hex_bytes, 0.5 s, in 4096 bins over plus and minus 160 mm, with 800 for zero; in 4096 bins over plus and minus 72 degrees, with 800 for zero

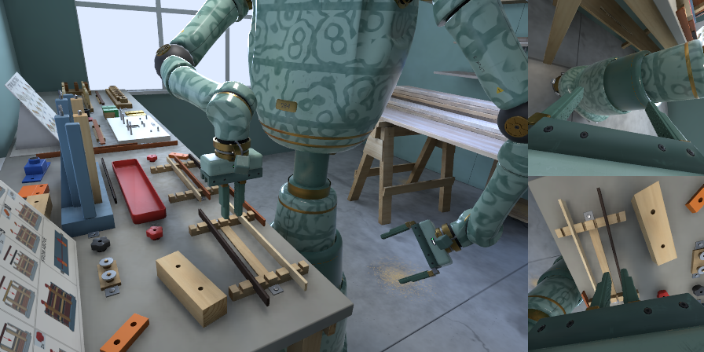R -52 327 579, 0 100 0, -87 0 -50, 18. L 367 519 703, -75 62 24, -23 -58 78, 110. Base. Camera 1258, 2 39 92, 100 -4 0

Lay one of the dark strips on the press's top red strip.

8167FEB1F800800800D5C800800800800800800000800800800
